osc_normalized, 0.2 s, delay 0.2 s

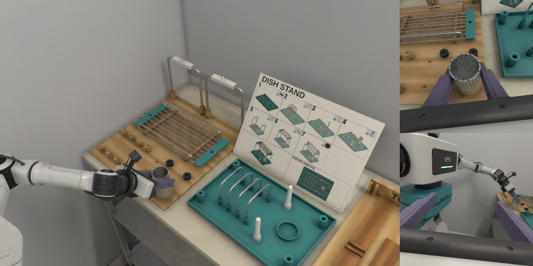R 340 -246 247, -34 94 -7, 94 34 -2, 128. L 555 383 77, 71 25 -66, 33 -94 0, 53. Base. Camera 261 -365 990, 38 63 -68, 83 -56 -7

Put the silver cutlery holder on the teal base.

[0.000, 0.000, 0.000, 0.000, 0.000, 0.000, -1.00, 0.031, -0.054, 0.123, -0.001, -0.001, -0.015, 0.33, 0.000, 0.000, 0.000]
